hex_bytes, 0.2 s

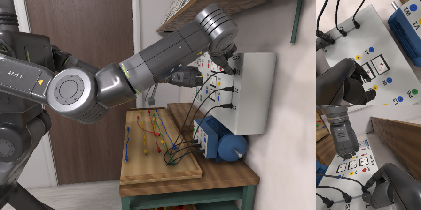R 209 61 594, 60 70 40, -11 -42 90, 2, tips 13 34 125, 16 58 126, 7 45 64, -10 43 57, -22 42 51. L 154 128 773, 62 17 76, -78 0 63, 10, tips 15 -29 124, 15 -64 126, 6 -44 74, -10 -40 66, -22 -39 59. Base. Camera 418, 0 28 96, 100 1 0

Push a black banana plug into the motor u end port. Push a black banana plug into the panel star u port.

82E7F580780F7A1806F667FF7E78017FD80F80D8008008008008008008008008008027FD805800800800E50800800800800800800800800800800800800800800800800800800
